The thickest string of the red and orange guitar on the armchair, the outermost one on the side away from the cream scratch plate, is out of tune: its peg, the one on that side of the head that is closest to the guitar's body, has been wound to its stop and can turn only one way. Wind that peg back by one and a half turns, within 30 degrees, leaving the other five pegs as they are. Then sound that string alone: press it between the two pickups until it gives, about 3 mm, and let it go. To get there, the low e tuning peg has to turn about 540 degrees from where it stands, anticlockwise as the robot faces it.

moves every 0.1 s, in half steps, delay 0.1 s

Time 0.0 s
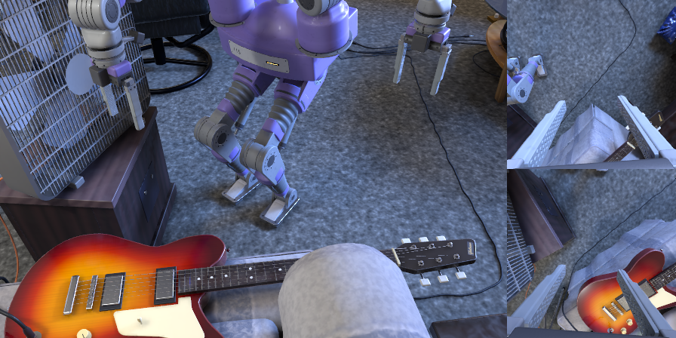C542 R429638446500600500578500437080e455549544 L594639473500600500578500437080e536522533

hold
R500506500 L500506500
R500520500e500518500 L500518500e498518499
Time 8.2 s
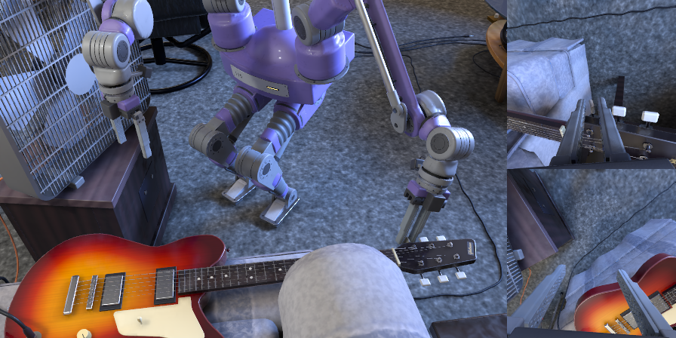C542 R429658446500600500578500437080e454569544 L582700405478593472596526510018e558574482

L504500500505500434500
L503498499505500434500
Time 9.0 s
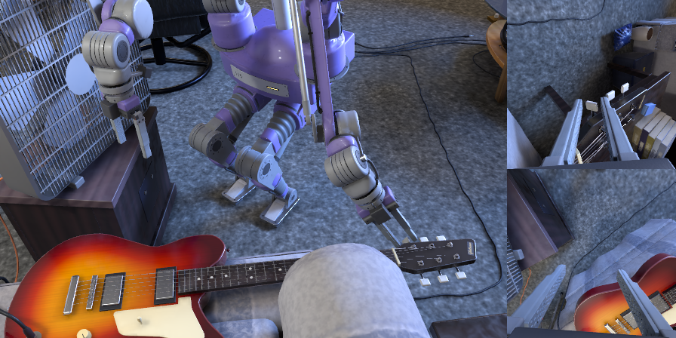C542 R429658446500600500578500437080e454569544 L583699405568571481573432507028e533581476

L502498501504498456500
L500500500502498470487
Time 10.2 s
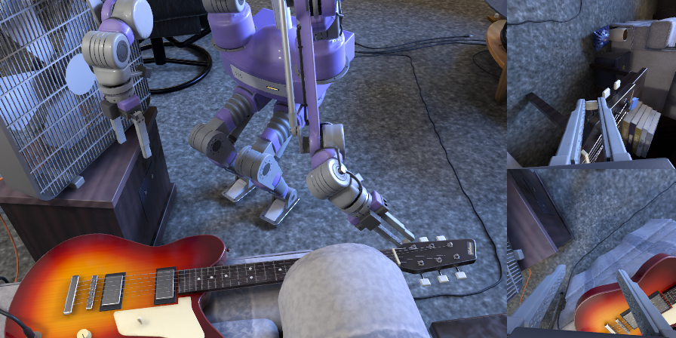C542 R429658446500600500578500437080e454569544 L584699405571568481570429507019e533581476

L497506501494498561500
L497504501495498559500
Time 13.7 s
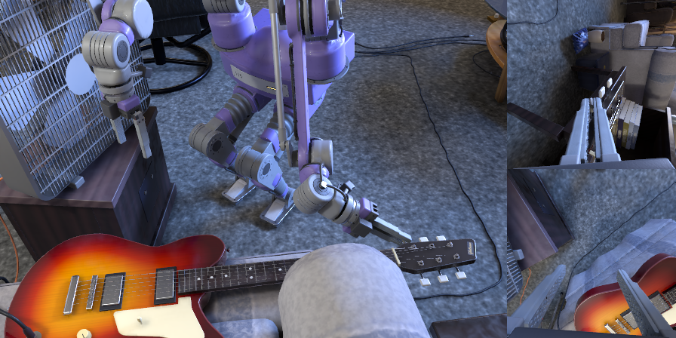C542 R429658446500600500578500437080e454569544 L584698405586548483549413505006e529591471

L499502502498500523500
L500502500496500538500
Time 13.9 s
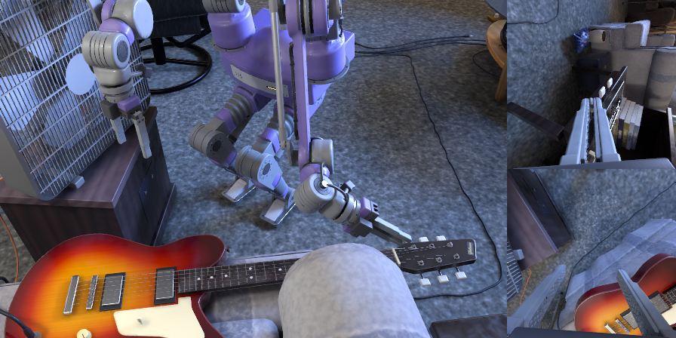C542 R429658446500600500578500437080e454569544 L584698405583552483554416506006e530587473

L499504502495500550500
L499504502496500557500
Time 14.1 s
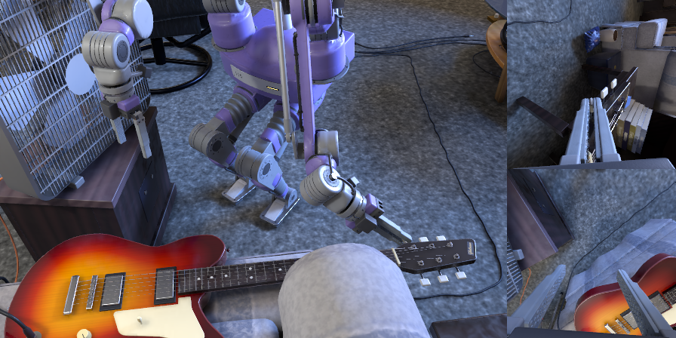C542 R429658446500600500578500437080e454569544 L584699405577561482563423507006e532584474

L499504502494500561500
L499504502494500563500
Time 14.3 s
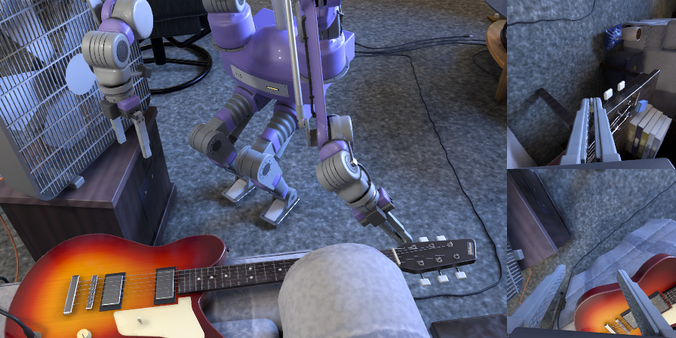C542 R429658446500600500578500437080e454569544 L583699405557579480582443508006e538574480

L499504502494498563500
L497504501496498562500
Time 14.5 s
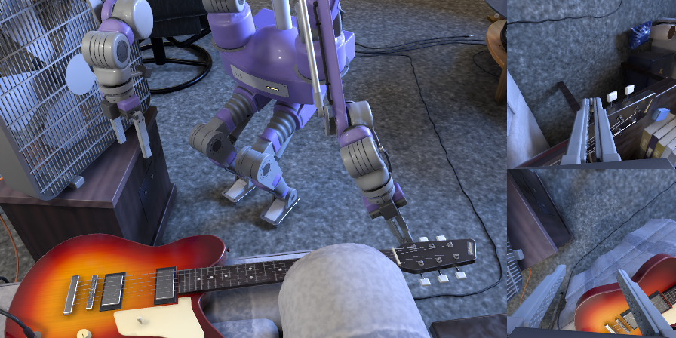C542 R429658446500600500578500437080e454569544 L583699405536590477593465509006e543570483

L497504501496498562500
L497504501494498561500
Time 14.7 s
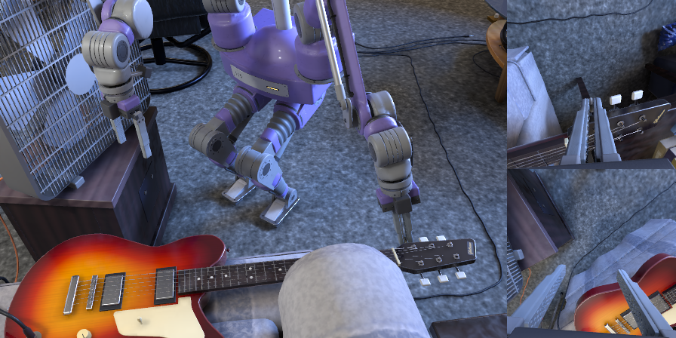C542 R429658446500600500578500437080e454569544 L583699405520595476598482510006e546570484

L497504501494500561500
L497504501495500559500
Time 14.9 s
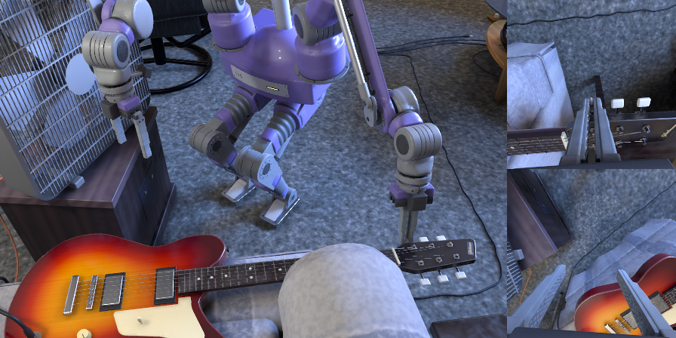C542 R429658446500600500578500437080e454569544 L583699405497596473599506510006e552571483

L497502501496500553500
L497502501497500540500
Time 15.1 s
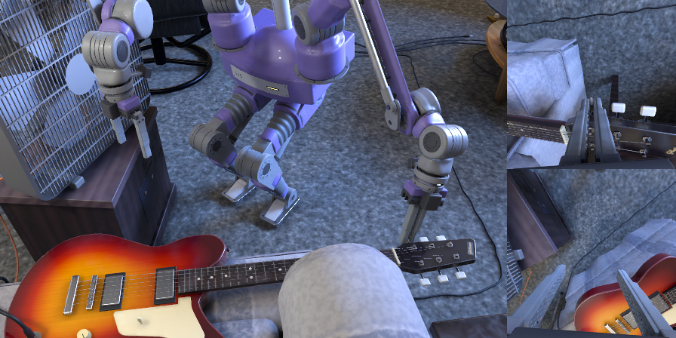C542 R429658446500600500578500437080e454569544 L582699405470591470594534509006e562576481

L497502501498500528512
hold
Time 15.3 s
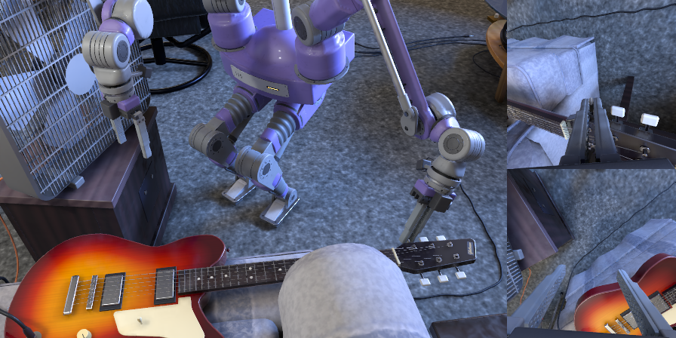C542 R429658446500600500578500437080e454569544 L582699405458585469588547509006e566579480

L500502500501500503500
L500500500
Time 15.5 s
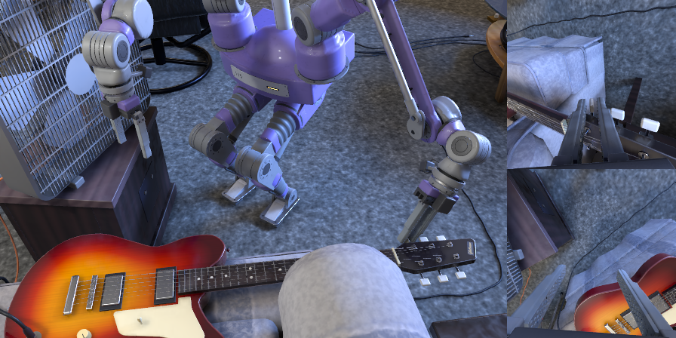C542 R429658446500600500578500437080e454569544 L582699405455584469586550509018e567580480

hold
L500502500500500491500
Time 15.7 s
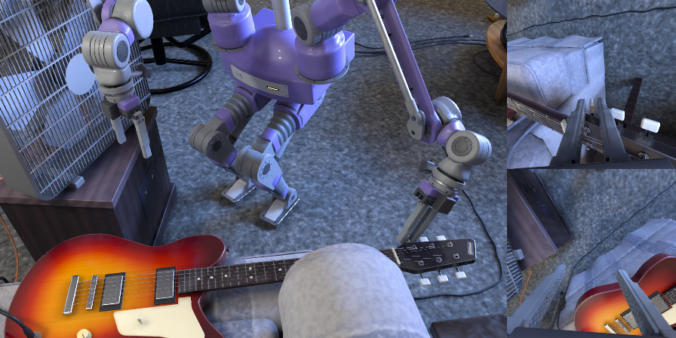C542 R429658446500600500578500437080e454569544 L582699405455584469586550509018e567580480

L500502500501500478500
L502500501504500462500
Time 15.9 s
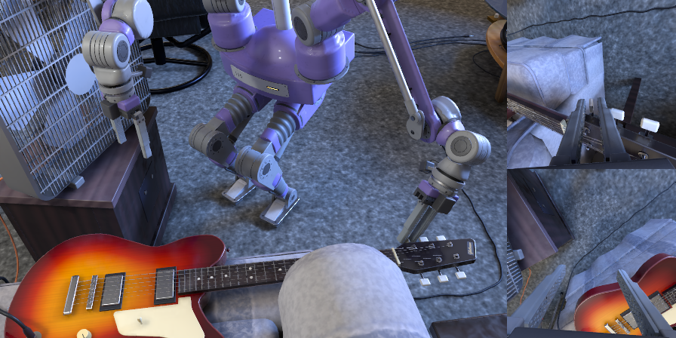C542 R429658446500600500578500437080e454569544 L582699405459586469589545509018e564578480

L502500501505500450510
L502502501507500442500
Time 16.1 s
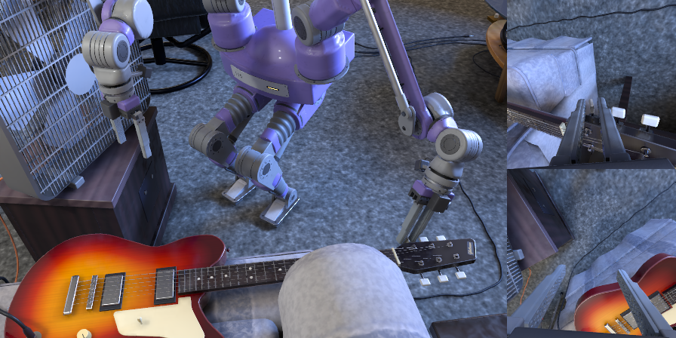C542 R429658446500600500578500437080e454569544 L582699405469590471593535510018e561576481

L503500499506500437500
L504500500506500437500
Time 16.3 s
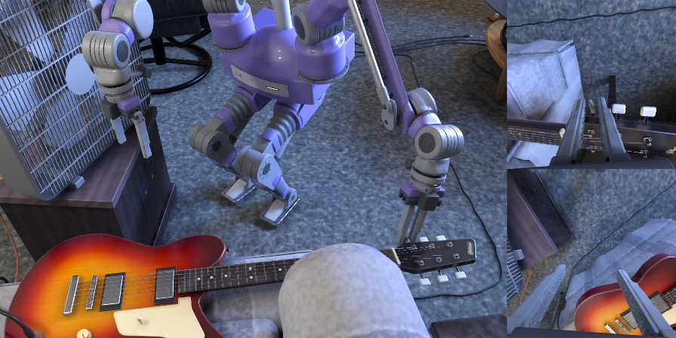C542 R429658446500600500578500437080e454569544 L582699405489596473598515510018e555572483

L504500502507500435500
L504500500505500434500
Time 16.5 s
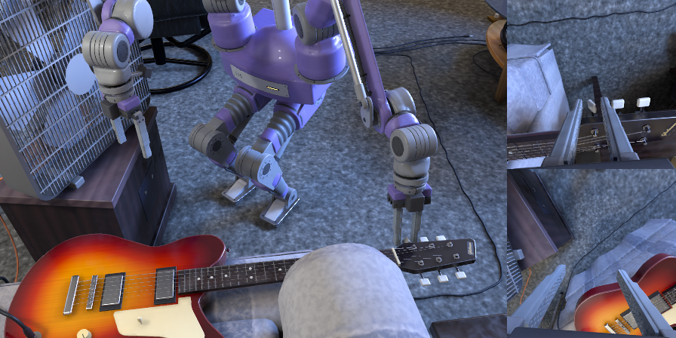C542 R429658446500600500578500437080e454569544 L583699406517596476598485510028e545570483

L503498499505500434500
L503498499506498437500
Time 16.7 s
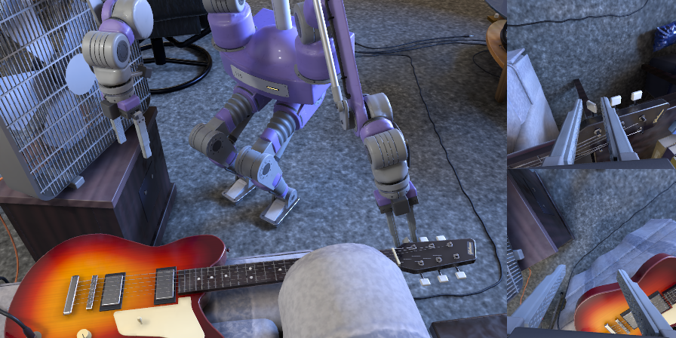C542 R429658446500600500578500437080e454569544 L583699406540589478592461509028e540573481

L502498501506498437500
L502498501506500439500
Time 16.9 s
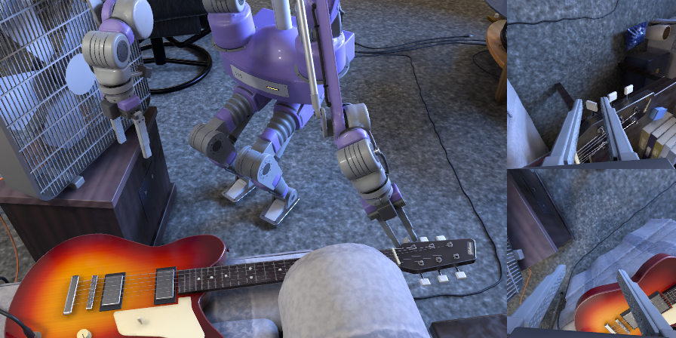C542 R429658446500600500578500437080e454569544 L584699405559578480580441508028e535578478

L500498500506500443500
L500498500504498456500
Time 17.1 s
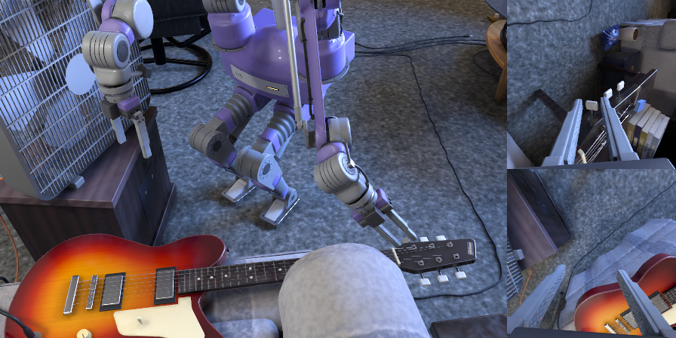C542 R429658446500600500578500437080e454569544 L584699405572567481569428507028e533581476

L502500501502500470487
L502500501500500485500
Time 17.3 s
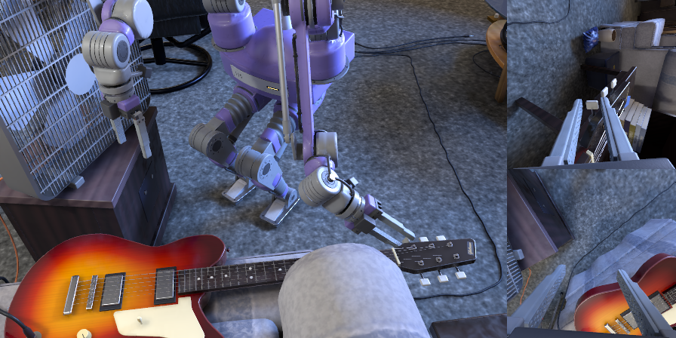C542 R429658446500600500578500437080e454569544 L584699405582554483555417506028e530588473

hold
hold
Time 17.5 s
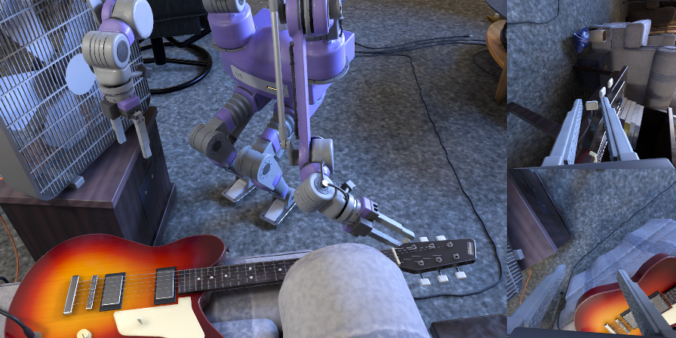C542 R429658446500600500578500437080e454569544 L584699405586548482550414505023e529590471

hold
L500500500500500509500
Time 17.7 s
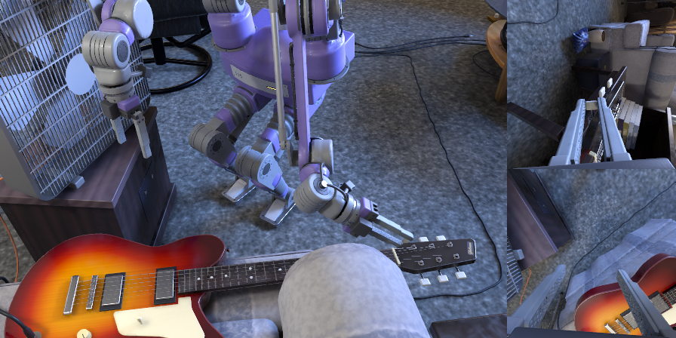C542 R429658446500600500578500437080e454569544 L584698405586548483550413506019e529591471

L500502500499500522495
L500502500497500536500
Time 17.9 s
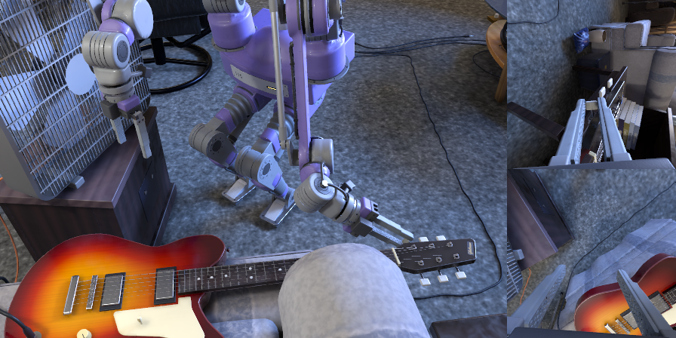C542 R429658446500600500578500437080e454569544 L584698405585550483552415506019e529589472

L500504500496500549500
L500504500495500555500
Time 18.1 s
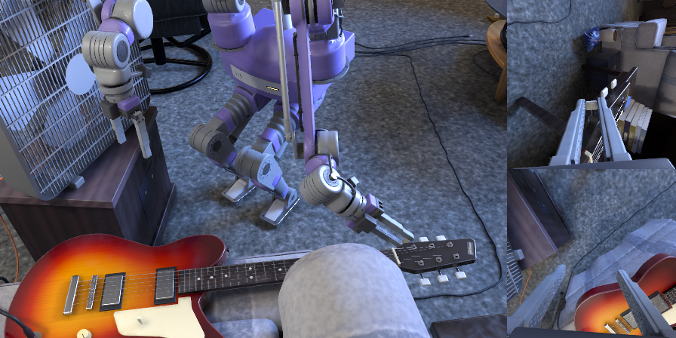C542 R429658446500600500578500437080e454569544 L584699405577561482563422507019e531584474

L498504499496500557500
L498504499495500559500
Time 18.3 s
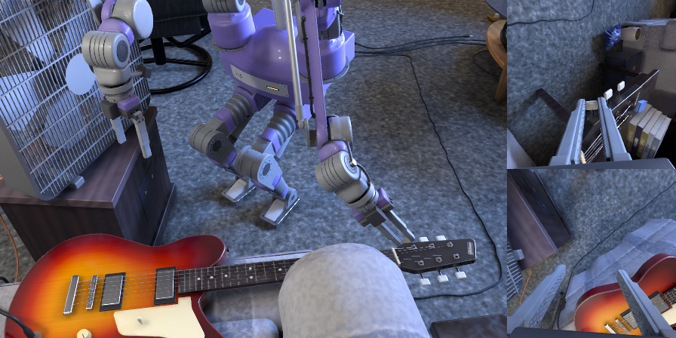C542 R429658446500600500578500437080e454569544 L583699405563575480578437508019e535577478

L498504499495498559500
L498504499494498557500
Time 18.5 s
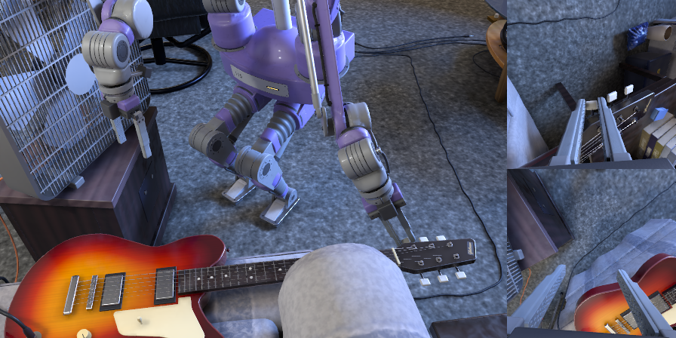C542 R429658446500600500578500437080e454569544 L583699405544587479590457509019e540572482

L498502499494500552500
L498502499495500540500
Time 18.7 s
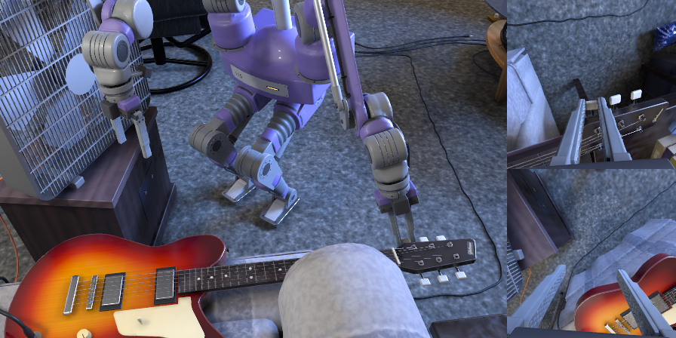C542 R429658446500600500578500437080e454569544 L583699405524594477597478510019e545570483

L498502499497500525510
L498502499499500513509
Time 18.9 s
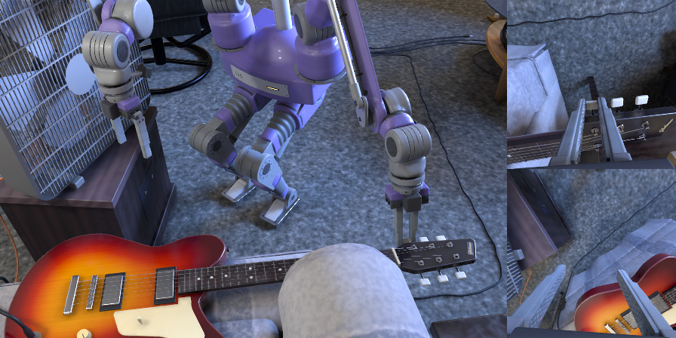C542 R429658446500600500578500437080e454569544 L583699405508596475599495510019e549570484

hold
hold
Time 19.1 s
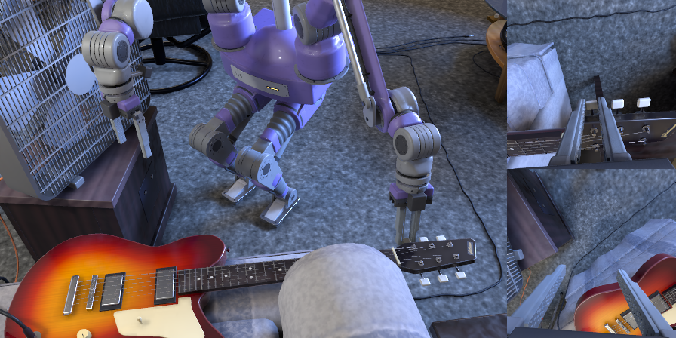C542 R429658446500600500578500437080e454569544 L583699405502597474599500510019e551570484

hold
L500502500
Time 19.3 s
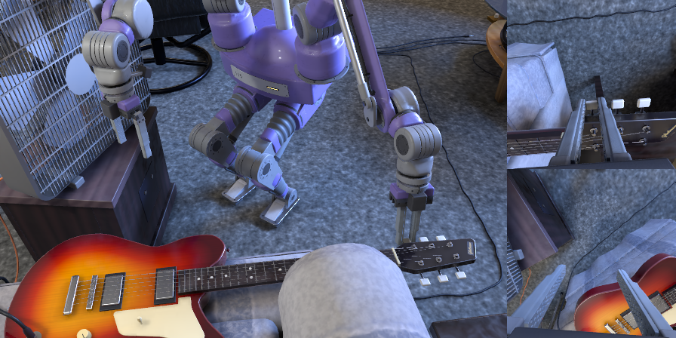C542 R429658446500600500578500437080e454569544 L582699405502597474599500510026e550570484

L502500501499500497500
L502500501500500489500
